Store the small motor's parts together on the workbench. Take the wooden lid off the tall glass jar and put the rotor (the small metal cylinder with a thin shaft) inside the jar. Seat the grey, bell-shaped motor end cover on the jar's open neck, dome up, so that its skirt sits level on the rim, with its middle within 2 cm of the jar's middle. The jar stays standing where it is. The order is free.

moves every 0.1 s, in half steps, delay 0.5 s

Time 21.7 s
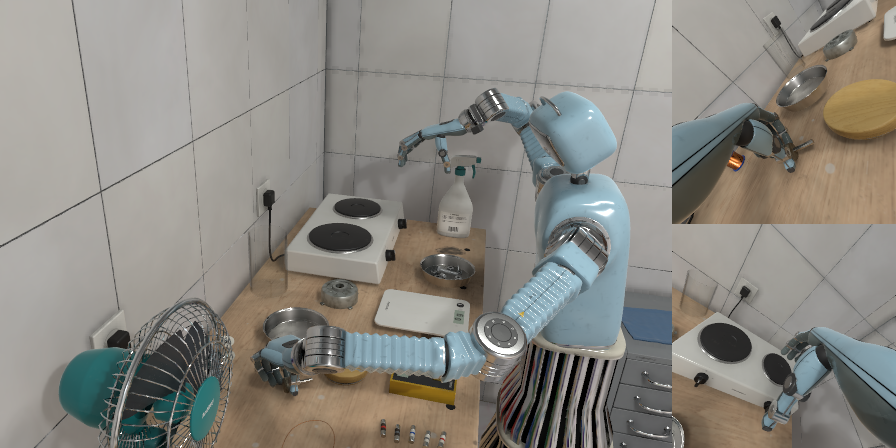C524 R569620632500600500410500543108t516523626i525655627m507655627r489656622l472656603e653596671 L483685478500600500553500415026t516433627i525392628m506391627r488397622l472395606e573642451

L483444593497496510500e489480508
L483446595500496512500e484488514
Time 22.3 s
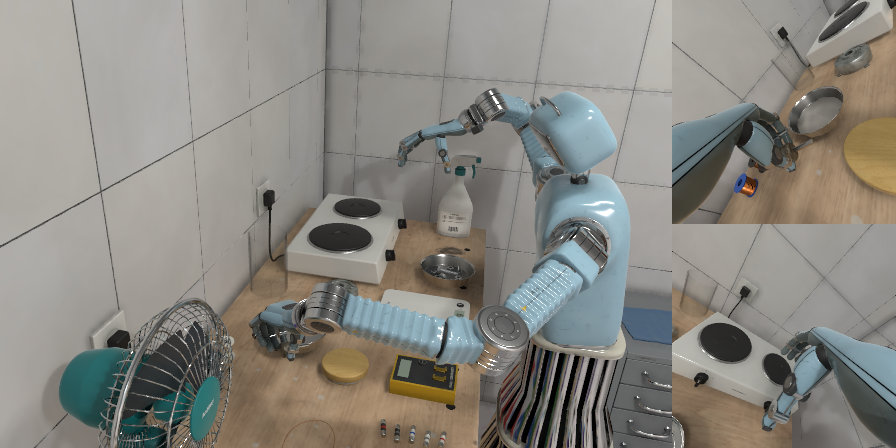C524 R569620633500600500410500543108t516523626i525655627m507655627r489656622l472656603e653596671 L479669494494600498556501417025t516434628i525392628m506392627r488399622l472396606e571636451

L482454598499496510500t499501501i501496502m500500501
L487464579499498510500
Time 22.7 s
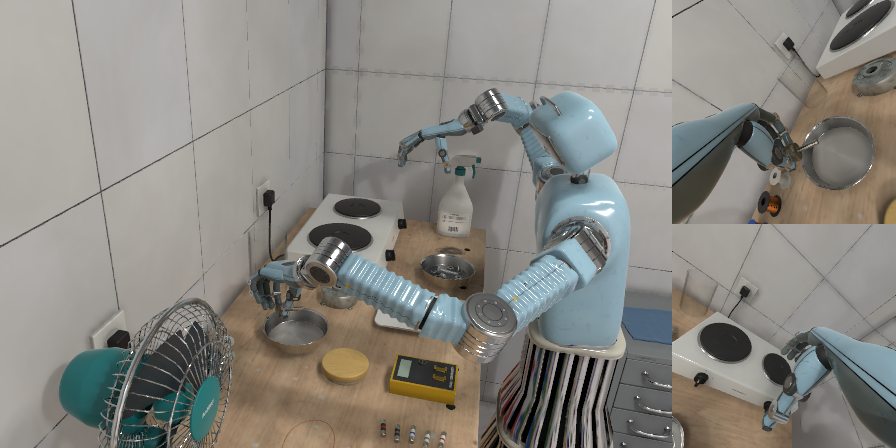C524 R569620633500600500410500543108t516523626i525655627m507655627r489656622l472656603e653596671 L475658515486599496558505419012t517426626i524399626m506396626r488399622l472397606e565634457

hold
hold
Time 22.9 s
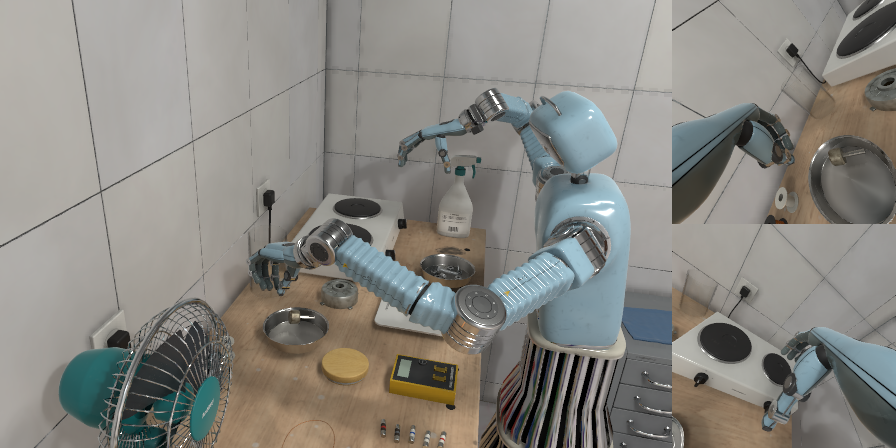C524 R569620632500600500410500543108t516523626i525655627m507655627r489656622l472656603e653596671 L473652525482598495559507420007t517424627i524402626m506398627r488397622l472394606e561632463

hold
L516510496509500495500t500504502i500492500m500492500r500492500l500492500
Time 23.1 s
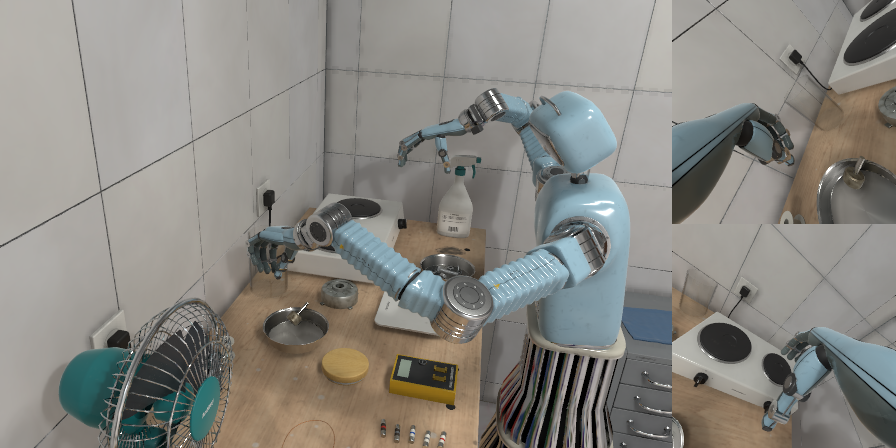C524 R569620633500600500410500543108t516523626i525655627m507655627r489656622l472656603e653596671 L472649533479598495559509420012t517425626i525397628m506397627r488396622l472393606e559632465

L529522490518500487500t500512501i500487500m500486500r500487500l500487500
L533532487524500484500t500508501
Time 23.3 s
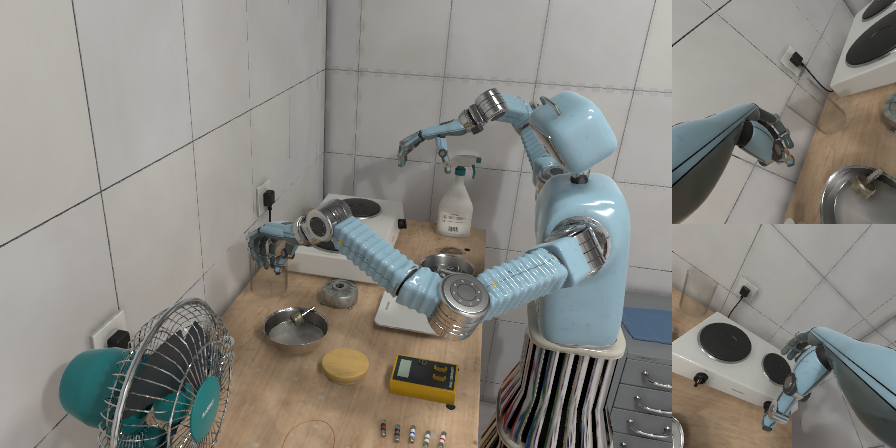C524 R569620632500600500410500543108t516523626i525655627m507655627r489656622l472656603e653596671 L471649533479598495560509420012t517426626i525397628m506397627r488396622l472393606e559632465

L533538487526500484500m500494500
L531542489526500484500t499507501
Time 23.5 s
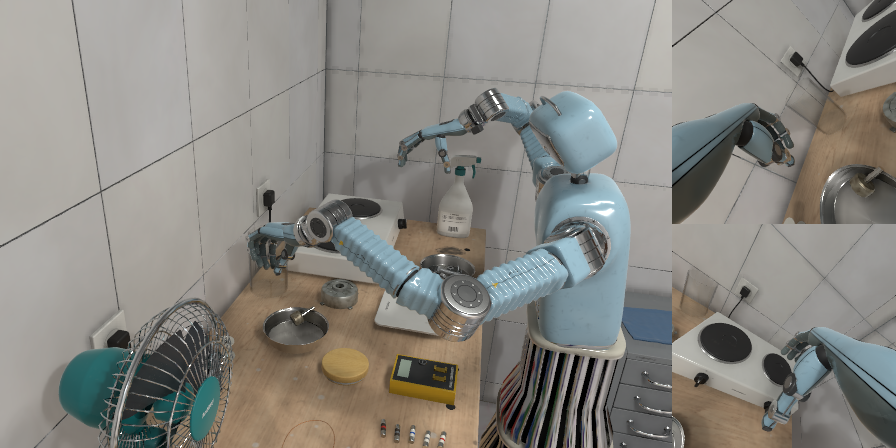C524 R569620633500600500410500543108t516523626i525655627m507655627r489656622l472656603e653596671 L471649533479598495560509420012t516426626i525397628m506397627r488396622l472393606e560632465

L529544488526500482500t500505499
L523548491526502482500t500501498
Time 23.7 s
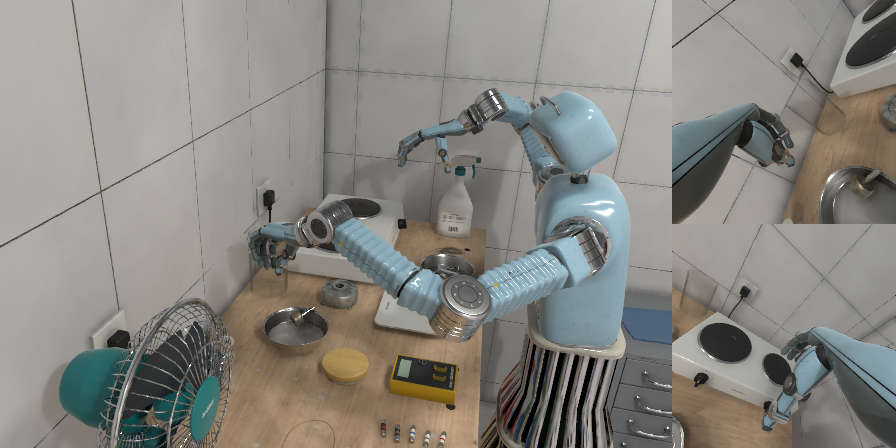C524 R569620633500600500410500543108t516523626i525655627m507655627r489656622l472656603e653596671 L474651533482598500560511421020t516428628i525392628m506392627r488391623l472388607e562634462

L515550492526500484500
L509546493522500485500
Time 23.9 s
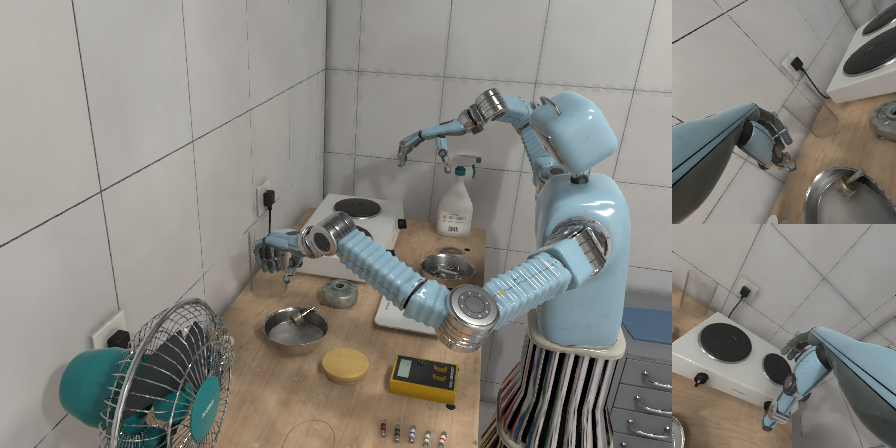C524 R569620632500600500410500543108t516523626i525655627m507655627r489656622l472656603e653596671 L478654532488599509561515422034t516435628i525384628m506384627r488384622l472380607e565638459

L505538495516500488500
L502522498509500493500
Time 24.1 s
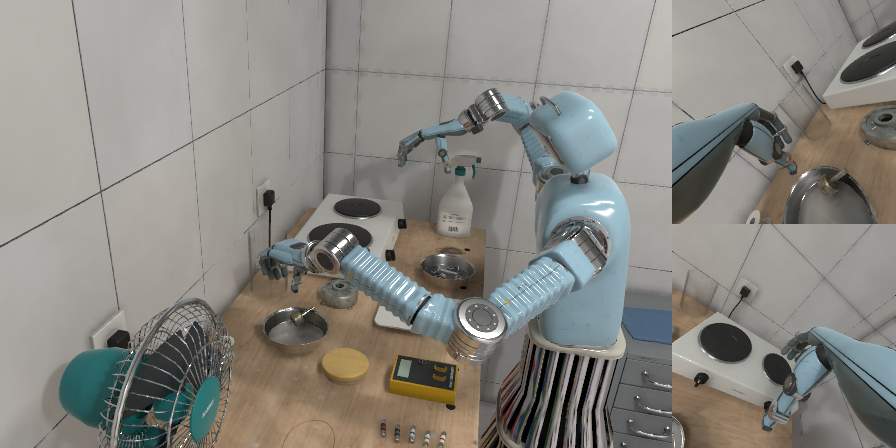C524 R569620633500600500410500543108t516523626i525655627m507655627r489656622l472656603e653596671 L481659531493598519562519424039t516439629i525384628m506383627r488383622l472380606e568643456

L500508500504500497500
hold
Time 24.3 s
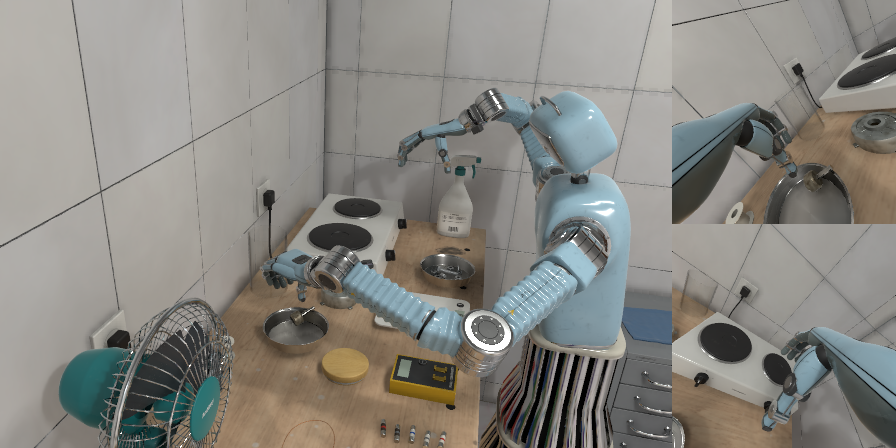C524 R569620632500600500410500543108t516523626i525655627m507655627r489656622l472656603e653596671 L484664530500596529563523425040t516440628i525384628m506383627r488383622l472380606e570648456

hold
L500516500
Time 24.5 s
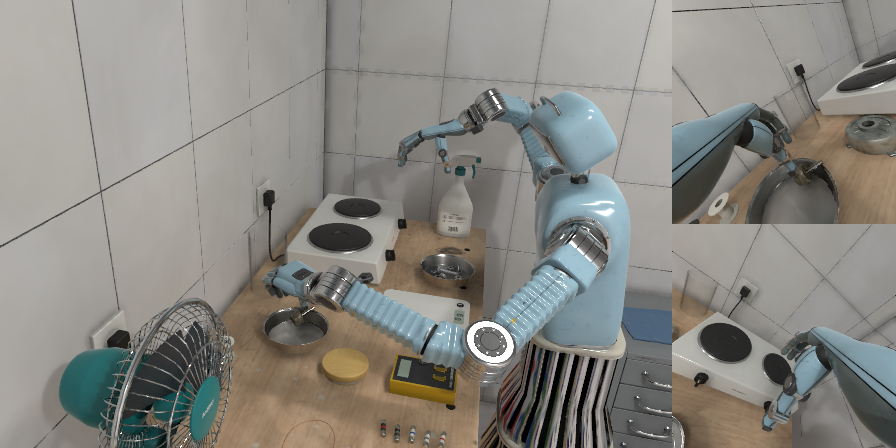C524 R569620632500600500410500543108t516523626i525655627m507655627r489656622l472656603e653596671 L485669530505593536564525427039t516439627i525384628m506383627r488383622l472380606e572652457

L500534500
L502536500
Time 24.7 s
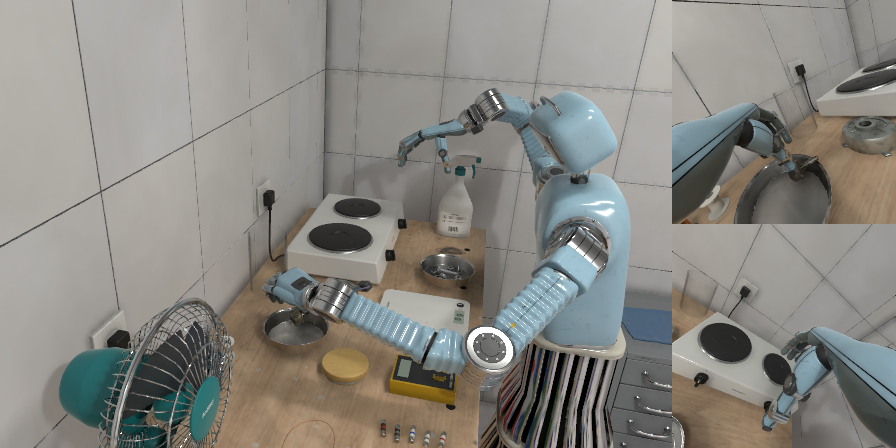C524 R569620633500600500410500543108t516523626i525655627m507655627r489656622l472656603e653596671 L485671530506592539565526428039t516439627i525384628m506383627r488383622l472380606e572653457

L502526500
L503520495
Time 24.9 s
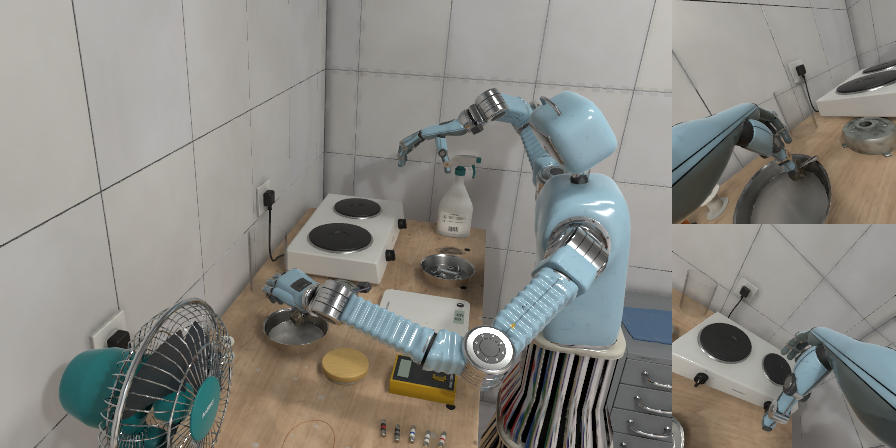C524 R569620633500600500410500543108t516523626i525655627m507655627r489656622l472656603e653596671 L485671530507592539565526428039t516439627i525384628m506383627r488383622l472380606e572653457

L503516493
L505512493
